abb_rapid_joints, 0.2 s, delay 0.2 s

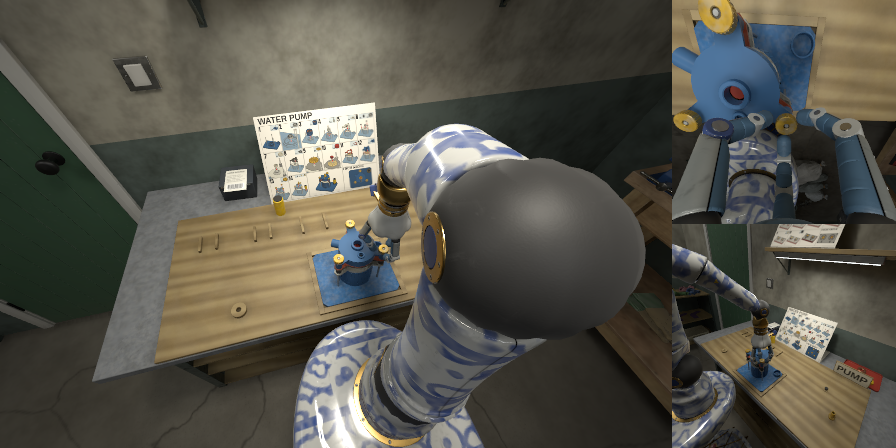R joints 45 -6 29 131 3 53 101, 341 -75 170, 0 -1 -100, -48 -88 1, 30, tips 0 -23 146, 22 12 147, -19 11 146. Torso joints 525. Base. Camera 14 131 704, 62 -17 -77, -26 -97 0
MoveAbsJ [45.2,-5.7,29.1,131.2,2.8,53.4,100.5], vmax, fine, tool0;
g_MoveTo 30.2;
Set_thumb [0.0,-22.8,146.1];
Set_index [21.6,12.5,147.1];
Set_middle [-18.6,10.8,146.2];
Set_torso [524.5];
Set_base [0.0,0.0,0.0];

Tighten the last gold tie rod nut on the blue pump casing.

MoveAbsJ [40.2,-5.6,23.9,131.5,2.3,52.9,48.6], vmax, fine, tool0;
g_MoveTo 30.7;
Set_thumb [0.0,-23.0,145.9];
Set_index [21.3,12.2,147.3];
Set_middle [-19.7,11.2,146.5];
